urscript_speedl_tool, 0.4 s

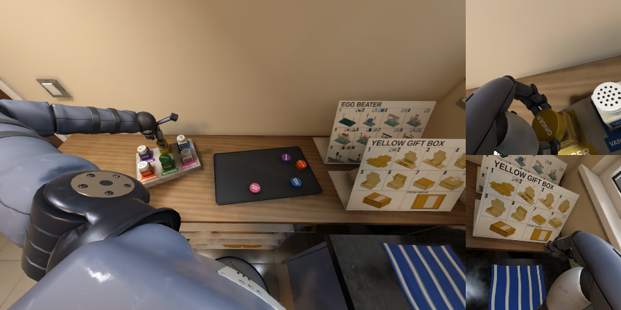R 499 265 -13, 0 100 0, 55 0 83, 96, tips 15 -12 123, 21 106 124, 4 106 125, -13 107 122, -28 104 102. L -343 535 523, 0 100 0, 50 0 -87, 37, tips 16 -21 124, 24 -72 125, 6 -73 125, -10 -41 58, -22 -41 52. Base. Head 34 50. Camera 635, 0 77 64, 100 0 0

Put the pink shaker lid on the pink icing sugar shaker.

speedl(in_tool([0.000, 0.000, 0.000, 0.00, 0.00, 0.00]), a=5) # right
rq_move(0) # right
set_thumb([0.000, 0.000, 0.000]) # right
set_index([0.000, 0.000, 0.000]) # right
set_middle([0.000, 0.000, 0.000]) # right
set_ring([0.000, 0.000, 0.000]) # right
set_little([0.000, 0.000, 0.000]) # right
speedl(in_tool([-0.001, 0.003, 0.001, 0.00, -0.01, 1.40]), a=5) # left
rq_move(195) # left
set_thumb([0.000, 0.000, 0.000]) # left
set_index([0.000, 0.000, 0.000]) # left
set_middle([0.000, 0.000, 0.000]) # left
set_ring([-0.002, -0.002, -0.002]) # left
set_little([0.000, 0.000, 0.000]) # left
set_base([0.000, 0.000, 0.000])
set_head([0.00, 0.00])
